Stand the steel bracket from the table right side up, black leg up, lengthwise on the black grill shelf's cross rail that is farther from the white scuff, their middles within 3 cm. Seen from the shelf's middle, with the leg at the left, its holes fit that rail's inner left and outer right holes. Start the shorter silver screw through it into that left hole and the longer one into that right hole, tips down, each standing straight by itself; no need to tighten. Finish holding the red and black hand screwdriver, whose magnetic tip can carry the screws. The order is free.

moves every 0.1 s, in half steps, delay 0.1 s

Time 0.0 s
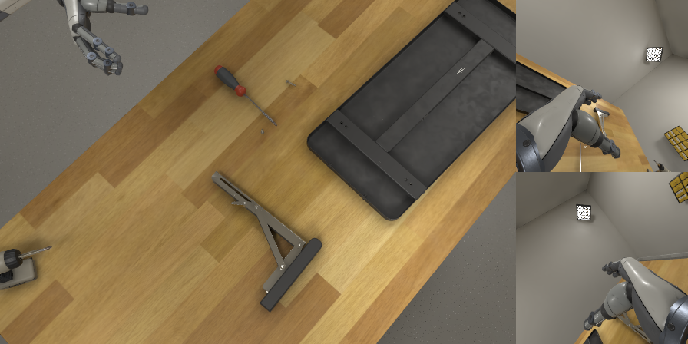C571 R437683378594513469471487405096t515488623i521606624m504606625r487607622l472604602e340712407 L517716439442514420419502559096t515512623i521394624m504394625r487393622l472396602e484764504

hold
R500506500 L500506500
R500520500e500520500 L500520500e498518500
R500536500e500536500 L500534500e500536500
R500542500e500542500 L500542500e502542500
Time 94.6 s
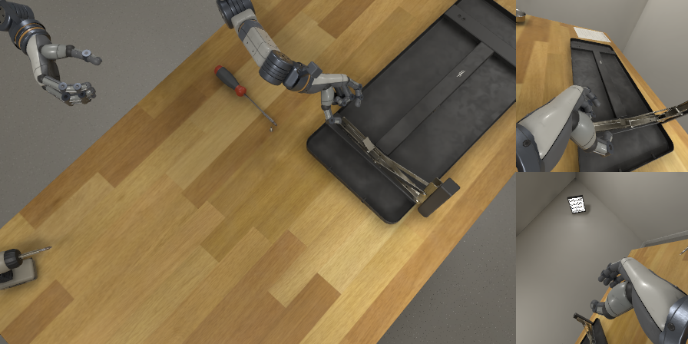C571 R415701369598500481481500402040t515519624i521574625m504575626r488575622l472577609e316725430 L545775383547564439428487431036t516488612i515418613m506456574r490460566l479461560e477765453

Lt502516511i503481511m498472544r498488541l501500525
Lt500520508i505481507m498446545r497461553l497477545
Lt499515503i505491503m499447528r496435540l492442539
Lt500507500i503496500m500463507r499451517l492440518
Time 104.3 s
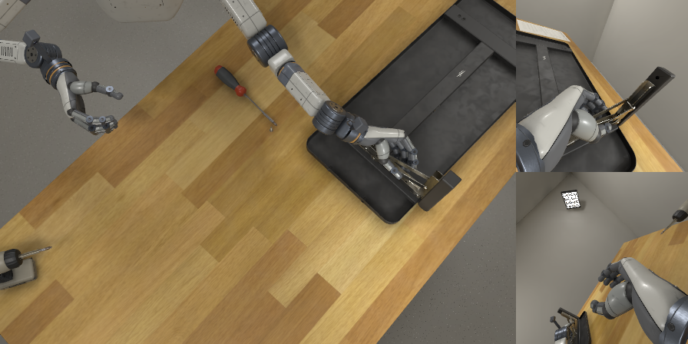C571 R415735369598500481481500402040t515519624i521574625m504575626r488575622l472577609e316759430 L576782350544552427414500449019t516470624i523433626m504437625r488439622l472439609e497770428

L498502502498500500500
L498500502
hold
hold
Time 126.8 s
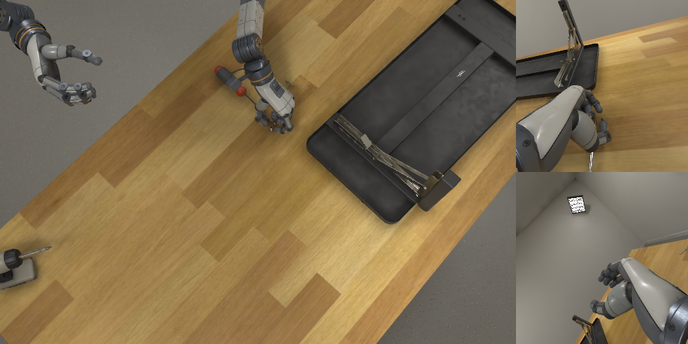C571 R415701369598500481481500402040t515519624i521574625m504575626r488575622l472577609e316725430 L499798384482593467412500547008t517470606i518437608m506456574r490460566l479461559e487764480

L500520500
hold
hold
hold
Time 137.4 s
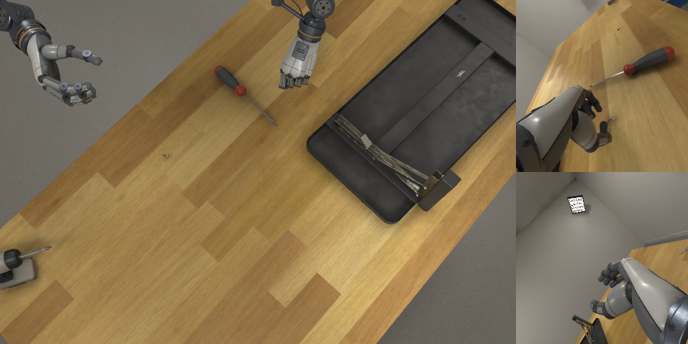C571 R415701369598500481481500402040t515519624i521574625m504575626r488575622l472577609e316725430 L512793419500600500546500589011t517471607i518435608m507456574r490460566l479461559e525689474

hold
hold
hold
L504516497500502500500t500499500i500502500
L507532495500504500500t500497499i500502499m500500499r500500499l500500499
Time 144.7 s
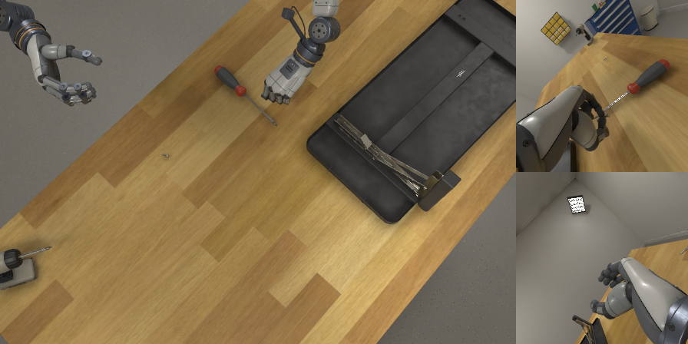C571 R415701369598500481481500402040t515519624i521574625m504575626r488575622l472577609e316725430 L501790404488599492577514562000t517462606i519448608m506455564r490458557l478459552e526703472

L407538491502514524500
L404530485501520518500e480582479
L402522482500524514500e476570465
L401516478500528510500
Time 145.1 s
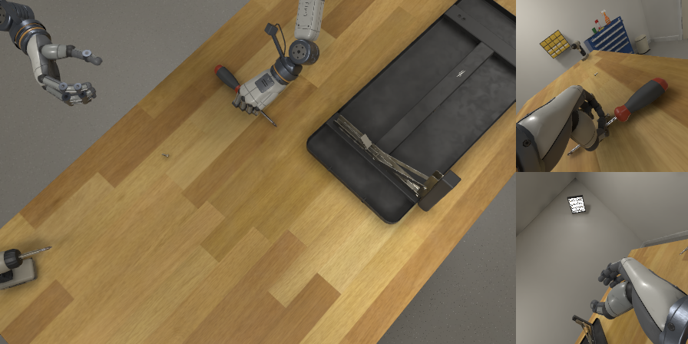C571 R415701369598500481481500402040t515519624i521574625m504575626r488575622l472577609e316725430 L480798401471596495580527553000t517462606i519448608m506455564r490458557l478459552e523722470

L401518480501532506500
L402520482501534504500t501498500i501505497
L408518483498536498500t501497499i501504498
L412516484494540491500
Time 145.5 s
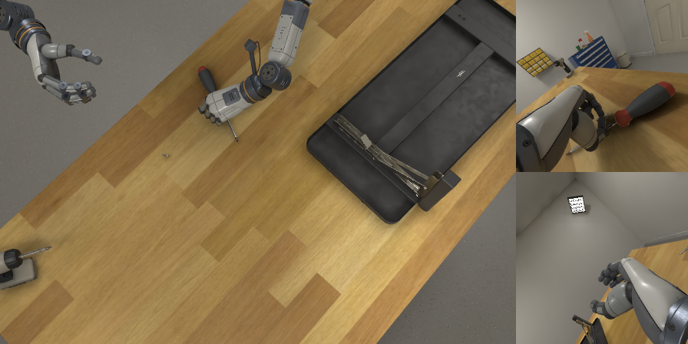C571 R415701370598500481481500402040t515519624i521574625m504575626r488575622l472577609e316725430 L459798396467595503590530532000t518462605i519447608m506455564r490458557l478459552e517734458

L426510482494540487500
L440506480493540485500
L454500477491536481500
L467492475490532477500
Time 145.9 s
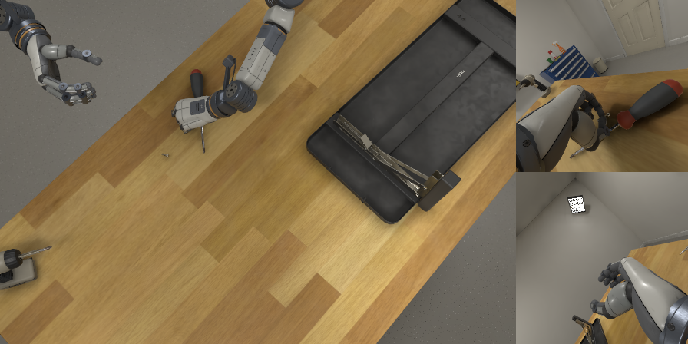C571 R415701369598500481481500402040t515519624i521574625m504575626r488575622l472577609e316725430 L444799391480598506598520502000t518462606i519448608m506455564r490458557l478459552e507739443

L478488475488532476500
L482486477488530476500
L489492486493518485500
L497498494
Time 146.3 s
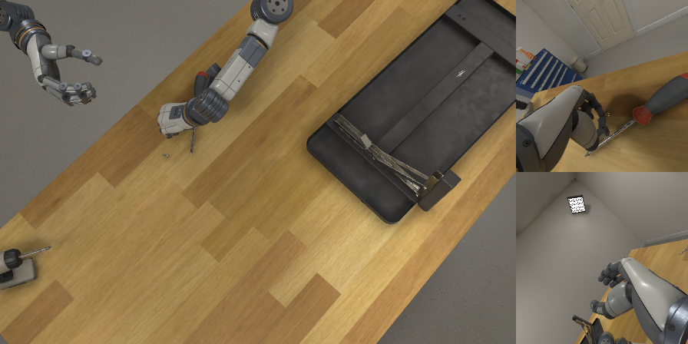C571 R415701369598500481481500402040t515519624i521574625m504575626r488575622l472577609e316725430 L440796386499600501598501479000t518462606i519448608m506455564r490458557l478459552e500737432

hold
hold
L478500500
L455500497
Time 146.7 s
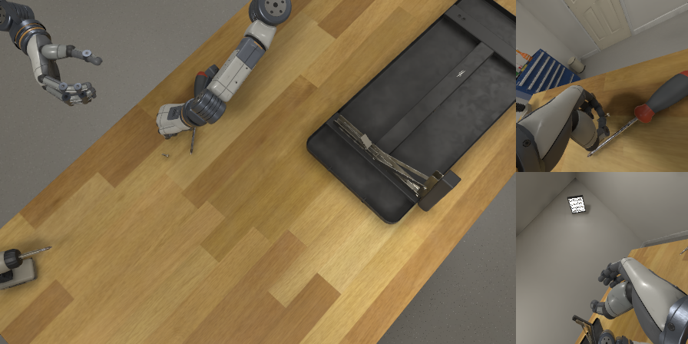C571 R415701369598500481481500402040t515519624i521574625m504575626r488575622l472577609e316725430 L439796385500600501598501478000t518462606i519448608m506455564r490458557l478459552e498737430

L449502496
L457506497
L471510497
L488514498
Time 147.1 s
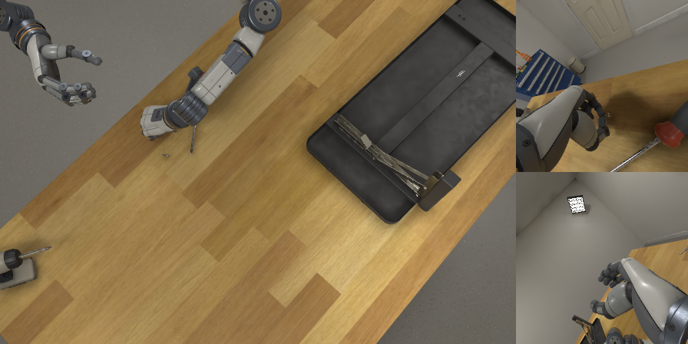C571 R415701369598500481481500402040t515519624i521574625m504575626r488575622l472577609e316725430 L429797385499600501598501478000t518462606i519448608m506455564r490458557l478459552e493738427

L496520501
L500520500t500497499i500503499
L500512500t500499500i500501500
L500504500t500501500i500499500
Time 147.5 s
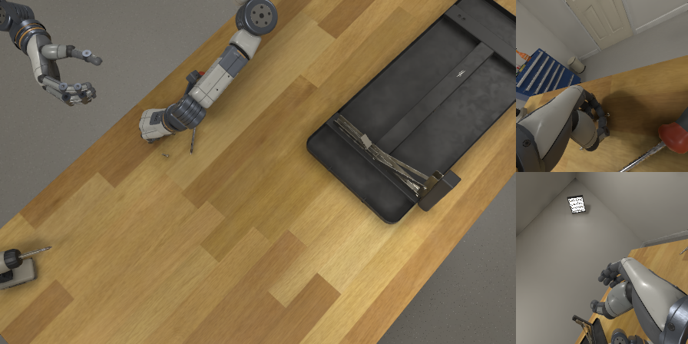C571 R415701369598500481481500402040t515519624i521574625m504575626r488575622l472577609e316725430 L428801385499600501598501478000t518462606i519448608m506455564r490458557l478459552e491740427

Lt500503500i500497500
Lt500506501i500494500
Lt500509502i499488500m500501504r500501504l500502502
Lt500506501m500501507l500501504
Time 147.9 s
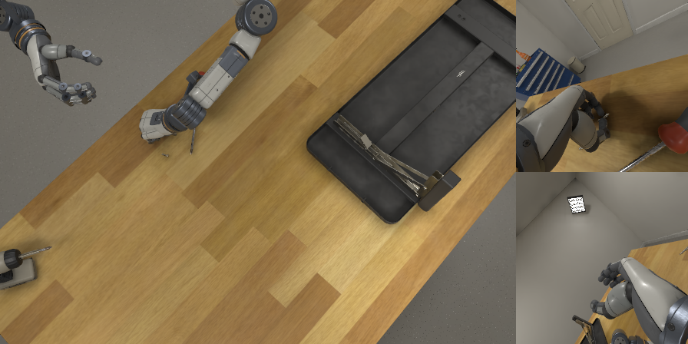C571 R415701369598500481481500402040t515519624i521574625m504575626r488575622l472577609e316725430 L428801385499600501598501478002t518467607i519443608m506456564r490458558l478459552e491740427

Lt500503499i499494499m500501507
Lm500500505r500500502l500500503
Li499500500m500500503r500500502
Lm500500502r500500502l500500502
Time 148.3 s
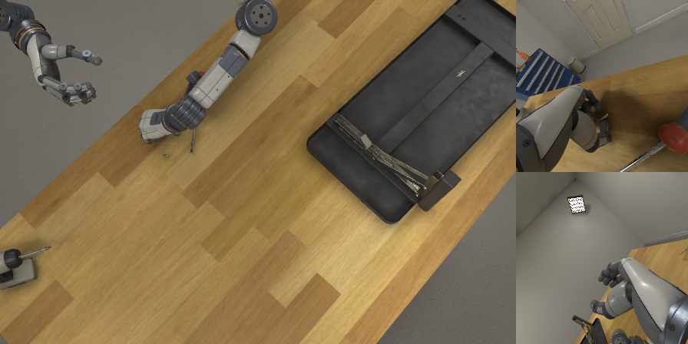C571 R415701369598500481481500402040t515519624i521574625m504575626r488575622l472577609e316725430 L428801385499600501598501478010t518471606i518435607m506457573r490459562l478460557e491740427

Lr500500502
Lr500500502l501500501
Lr500500502l501500501
hold
L500498500r500501501l500501501
L500484502
L502468502
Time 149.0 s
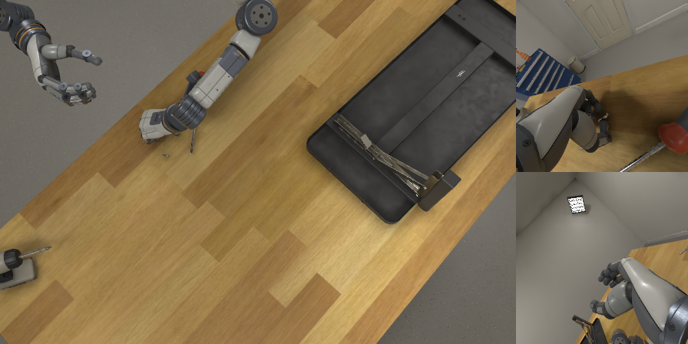C571 R415701369598500481481500402040t515519624i521574625m504575626r488575622l472577609e316725430 L428801385499600501598501478010t518471606i517435608m506457574r490460566l478461559e491740427

L510452509
L517442517
L520436523
L520438523
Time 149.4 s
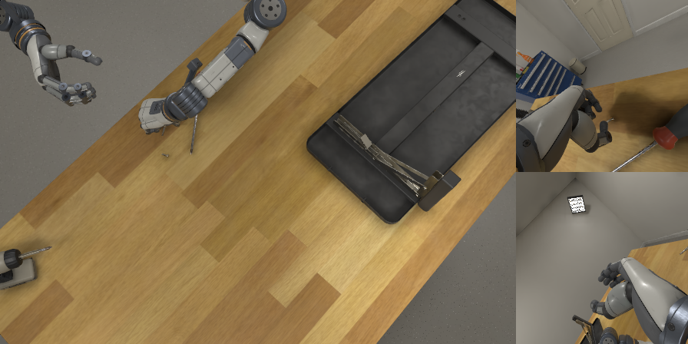C571 R415701369598500481481500402040t515519624i521574625m504575626r488575622l472577609e316725430 L431789387499600500598501478010t518471606i517435608m506457574r490460566l478461560e496736428

L515462516
L505488505
hold
hold
Lt500500501i500499502m500500501
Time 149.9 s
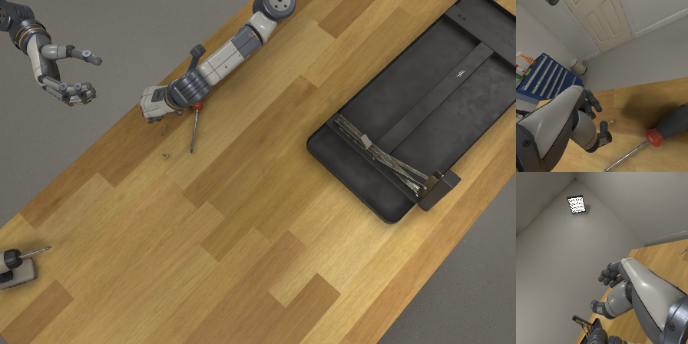C571 R415701369598500481481500402040t515519624i521574625m504575626r488575622l472577609e316725430 L433782390499600500598501478010t518471606i517435608m506457574r490460566l478461560e501733430

Lt500506509i499491511m499499512r500501505l501500501
Lt500520517i498477517m498490532r499498527l502503513
Lt498534516i502467513m498462547r497472551l499491538
Lt500531508i503471504m498440537r497439548l495458546
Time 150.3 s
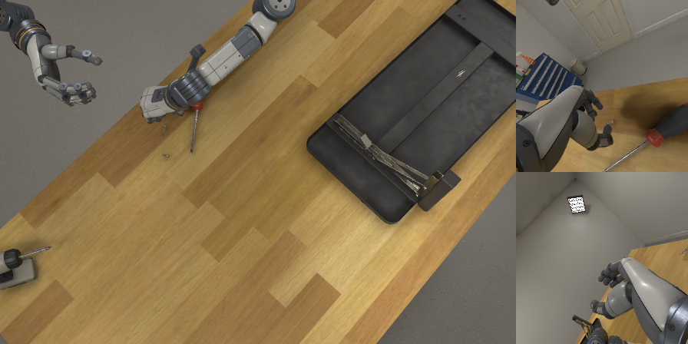C571 R415701369598500481481500402040t515519624i521574625m504575626r488575622l472577609e316725430 L433783390499600500598501478033t518483620i516418623m505453597r490462583l480464568e501733429

Lt498521501i504486500m499448518r499440527l491433527
Lt498510498i503493499m500474502r500465506l492447506
Lt498505499m500490500r500486498l498472493
Lr500492499l500491496
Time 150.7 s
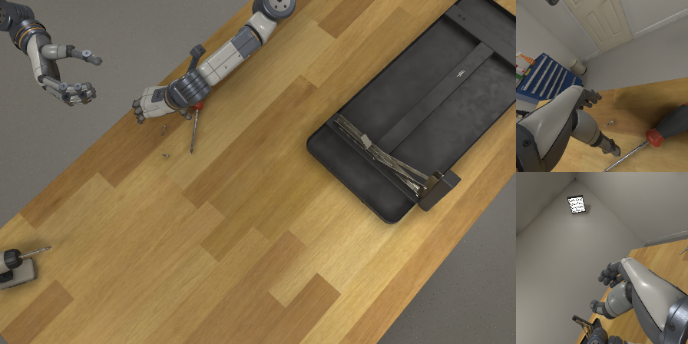C571 R415701369598500481481500402040t515519624i521574625m504575626r488575622l472577609e316725430 L433783390499600501598501478096t516511623i520395624m504397625r488400623l471401605e501733429

Ll501496498
L508500509t500494502i500502501m500501500r500502500l501502501
L522502525500496498500t500481504i500508502m500506500r500504500
L534502537500494498500t500496501i500504501m500505500r500504500l501503502
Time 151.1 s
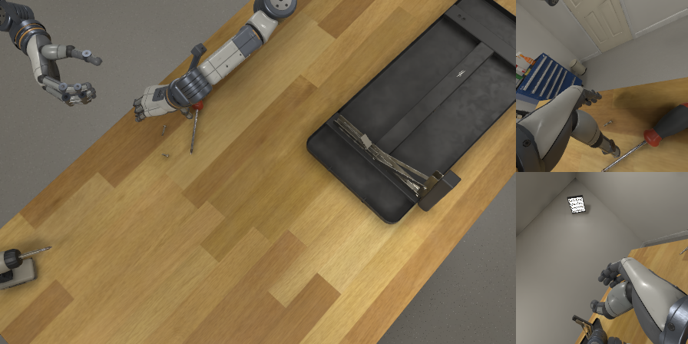C571 R415701369598500481481500402040t515519624i521574625m504575626r488575622l472577609e316725430 L434783391499600500598501478096t515509624i521396625m504394626r488396622l472398603e501732430

L537502540500494500500t500498499i500506500m500504499r500504500
L535502539500494502500t500502499i500504500m500510500r500510500l500507504
L533502539500494500500t500498499i500504500m500505500r500504500l500504502
L535502539500494500500t500492500i500507500m500507500r500505500l500505502
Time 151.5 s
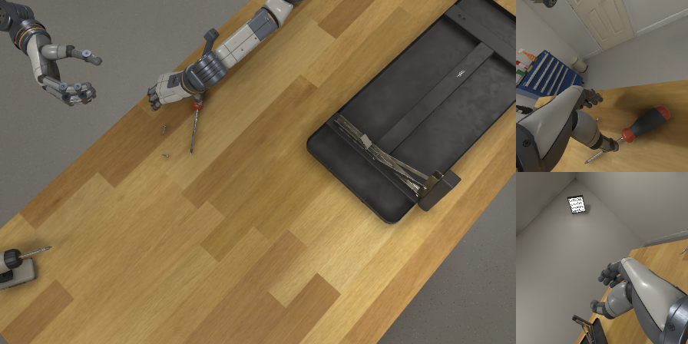C571 R415701369598500481481500402040t515519624i521574625m504575626r488575622l472577609e316725430 L442783400500600500599500483084t515503625i521404626m504404625r488404622l472403606e510731439

L535502539502492500500t500488501i500506501m500501500r500503500l500503501
L535502539502492500500t500497500i500502500m500504500l500502501
L535502539500494500500t500495500i500505500m500507500r500506500l500508502
L527502530500496500500t501487499i500507500m500505500l500504501
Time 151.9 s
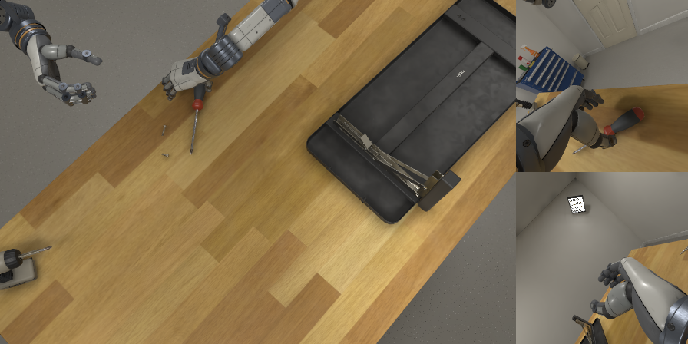C571 R415701369598500481481500402040t515519624i521574625m504575626r488575622l472577609e316725430 L451783410500600500599500489070t515494625i521410626m504409625r488409622l472408608e519725452

L512500514t500499499i500501499m500504500l500507501
Lt500498499i500502499m500505500r500505500
Lt499502500i500503500
Lt500497500i500502500m500501500r500504500
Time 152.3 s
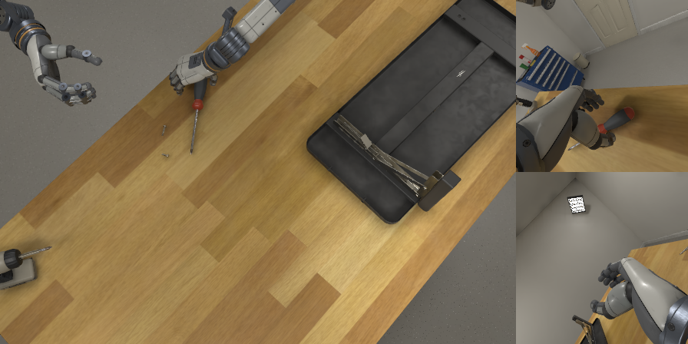C571 R415701369598500481481500402040t515519624i521574625m504575626r488575622l472577609e316725430 L452783412500600500599500490060t515490624i521414625m504415625r488414622l472415609e520723454

L500522498t501484499i500508500m500503500r500504500l500502500
L499556496t500495500i500502500m500502500
L499570496t501484498i500510499m500507499
L500556498t499507500i501500500m500502500
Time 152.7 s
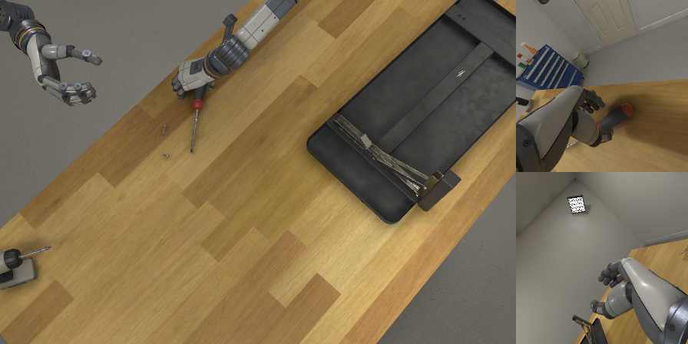C571 R415701369598500481481500402040t515519624i521574625m504575626r488575622l472577609e316725430 L452791411500600501599500490046t516480624i521419625m504418625r488419622l472417609e519726453

L498532500i500499500
L500512500
hold
hold
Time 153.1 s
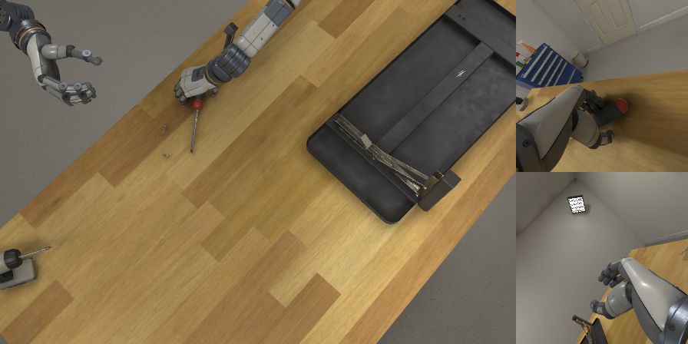C571 R415701369598500481481500402040t515519624i521574625m504575626r488575622l472577609e316725430 L452797411500600500599500490051t515486624i521420625m504420625r488419622l472417609e517729453

hold
L500502502
L501504504t500495500i500505500m500505500r500505500l500505500
hold
L501504504i500505500r500505500l500505500
Lt501495500i500505500m500505500r500505500l500505500
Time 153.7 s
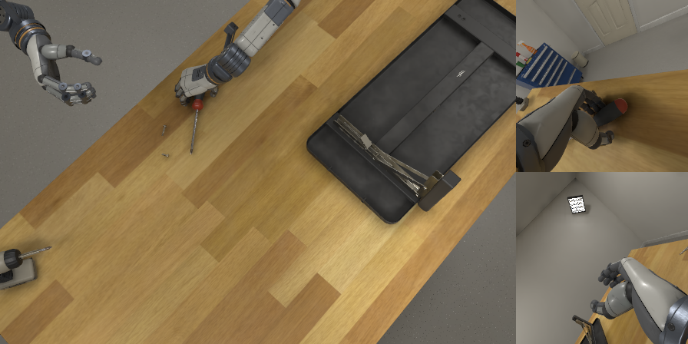C571 R415701369598500481481500402040t515519624i521574625m504575626r488575622l472577609e316725430 L452797411500600500599500490047t514485624i521423625m504423625r488422622l472421609e518729453

Li500505500m500505500r500505500l500505500
Li500505500m500505500r500506500l500505500
Lt501496500i500505500m500505500r500506500l500505500
Lt500496500i500506500m500505500r500506500l500505500
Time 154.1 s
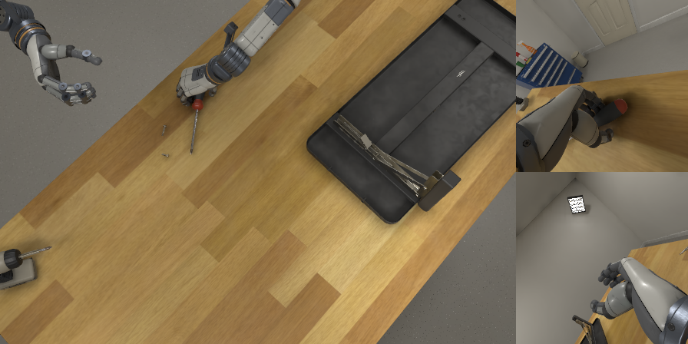C571 R415701369598500481481500402040t515519624i521574625m504575626r488575622l472577609e316725430 L452797412500600500599500490039t515481624i521426626m504429625r488428622l472427609e518729453

Lt500496500m500505500r500506500l500505500
Lt500496500i500506500m500505500r500506500l501505500
Lt500496500i500507499m500505500r500506500l501505500
Lt500495500i500507499m500505500r500506500l500505500
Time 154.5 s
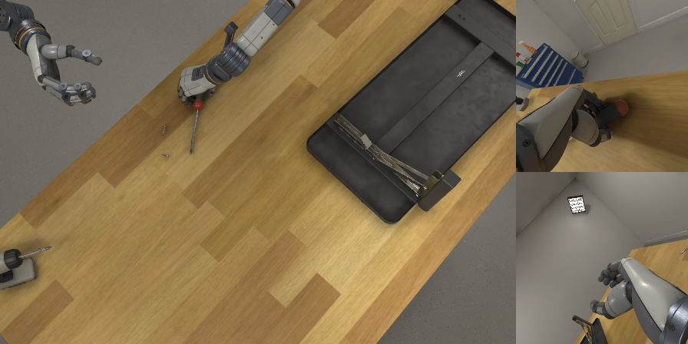C571 R415701369598500481481500402040t515519624i521574625m504575626r488575622l472577609e316725430 L452797412499600500599501490030t515478624i521430626m504436625r488437622l472434609e518729453

Lt500495500i500507500m500505500r500506500l500505500
Lt500501500m500501500r500500499l500505500
Lt501491498i500503499m500502499r500502499l500502500
Lt502474492i500511496m500506497r500503499
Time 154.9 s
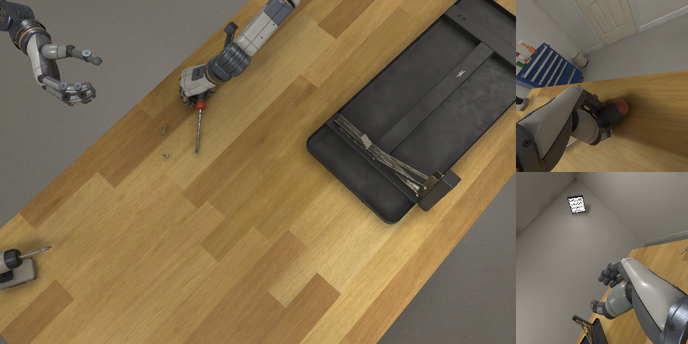C571 R415701369598500481481500402040t515519624i521574625m504575626r488575622l472577609e316725430 L452797412500600500599500490024t515477625i520437626m504439626r488440622l472440609e518729453

Lt504459483i500518492m501510495r500505498
Lt504460481i499522490m501512494r501507497
Lt503465483i499524490m501514494r501507497l501503499
Lr501506498
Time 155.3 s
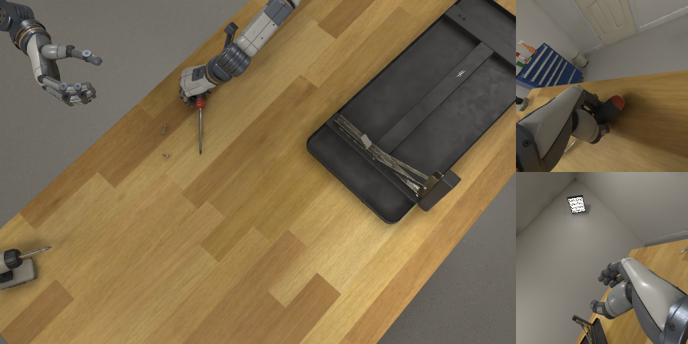C571 R415701369598500481481500402040t515519624i521574625m504575626r488575622l472577609e316725430 L452797412500600500599500490012t517466622i521438624m504440624r487442621l472439609e518729453

Lt502467484l500502500
hold
hold
L500494502t501466483l501502499
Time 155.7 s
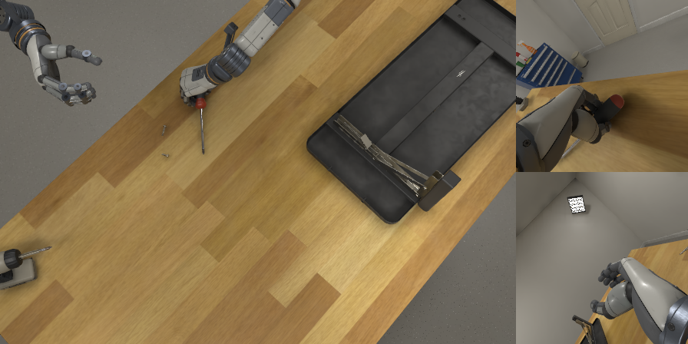C571 R415701369598500481481500402040t515519624i521574625m504575626r488575622l472577609e316725430 L452797412500600500599500490012t517467623i521439624m504442624r488444621l472441609e518729453

L500486502
L500480500
L500480498
L500480498
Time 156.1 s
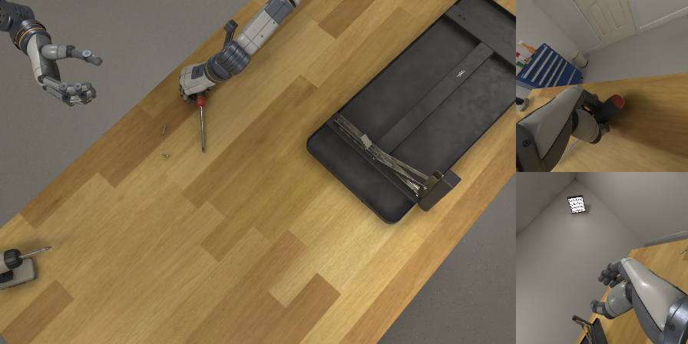C571 R415701369598500481481500402040t515519624i521574625m504575626r488575622l472577609e316725430 L452795412500600500599500490011t517467623i521439624m504442624r488444621l473442609e518728453

L500482500
L500488500
L500496500t500466483m500511495l501501500
hold
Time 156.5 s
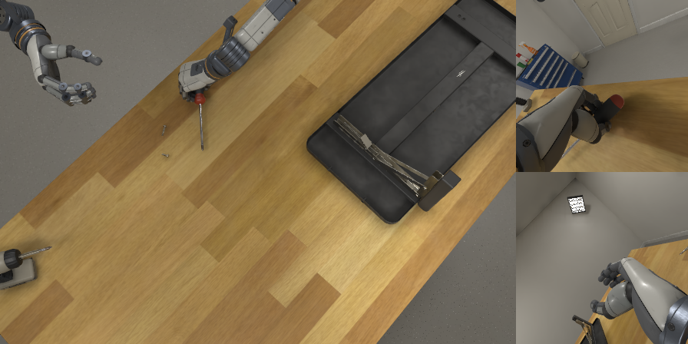C571 R415701369598500481481500402040t515519624i521574625m504575626r488575622l472577609e316725430 L452791412500600500599500490011t517467623i521439624m504442624r488444621l473442609e519727454

hold
R489538498499496504500e493520519 L496500511500506500500
R479578497500492510500e488536538 L491498522502510500500
R473592496502492512500e487534545 L488498526502510500500
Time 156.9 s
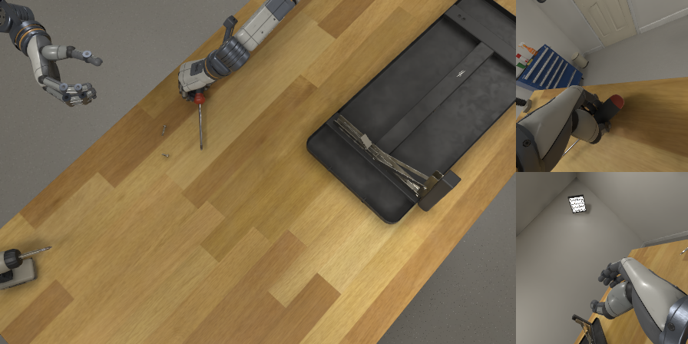C571 R415704369598502482482499402040t515519624i521574625m504575626r488575622l472577609e315726432 L452792413500600500599500488011t517467623i521439624m503442624r488444621l473441609e519727454

R475588496500492512500e488524538 L488498526502510500500t499466484
R475592496500492512500e489514532 L488498526502512500500
R475592496502492512500e488504524 L490498526502512500500
R475590496500492514500e488488512 L488498526502510500500
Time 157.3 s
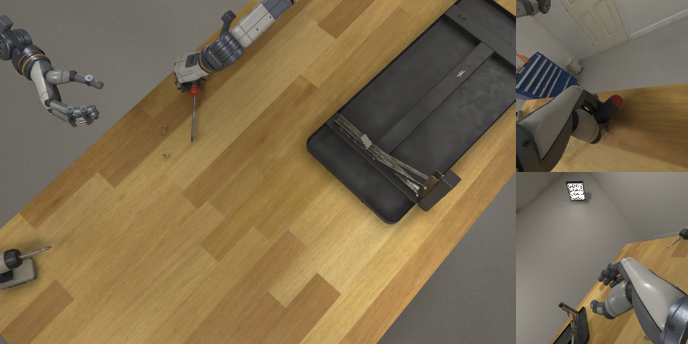C571 R409725369599511489489499401040t515519624i521574625m504575626r488575622l472577609e313732440 L449791419500600502598500480011t517467623i521439624m503442624r488444621l473441609e519727454

R477590496500490514500 L488498526504510499500
R477590496500492512500 L488498526504510501500
R475592496502492512500 L490498524502510502500
R475590498502492514500 L490498526502512500500
